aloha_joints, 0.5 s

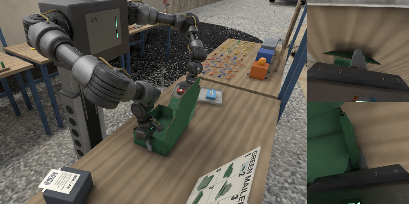R joints 80 16 -120 105 -60 -29 -3, 455 -132 821, 20 0 -98, 1 -100 0, 9. L joints 76 50 -112 102 -41 1 48, 457 267 841, 1 -41 -91, 100 2 0, 0. Torso joints 813. Base. Camera 784 -698 1483, -41 73 -54, 86 50 2
[1.334, 0.878, -1.963, 1.773, -0.712, 0.024, 0.832, 0.00, 1.391, 0.275, -2.090, 1.836, -1.045, -0.514, -0.056, 0.08, 0.813, 0.000, 0.000, 0.000]

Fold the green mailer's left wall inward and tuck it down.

[1.386, 0.755, -1.917, 1.886, -0.760, -0.059, 1.046, 0.00, 1.390, 0.276, -2.089, 1.844, -1.044, -0.523, -0.048, 0.00, 0.812, 0.000, 0.000, 0.000]
